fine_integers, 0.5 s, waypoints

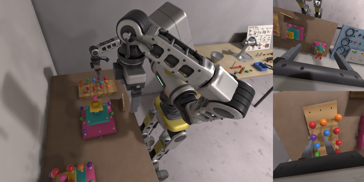R 386 -469 134, -5 6 -100, -4 100 7, 36. L 345 209 606, 0 0 -100, 0 100 0, 110. Base. Camera 451 529 962, -27 -65 -71, -95 29 9
38612,-46880,13358,714,-30879,-1018,3633,34515,20917,60578,-20,31413,-35,11000,0,0,0

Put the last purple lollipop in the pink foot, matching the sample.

38587,-48746,8205,302,-30836,-864,3633,34532,20902,60584,-13,31419,-27,11000,0,2,4
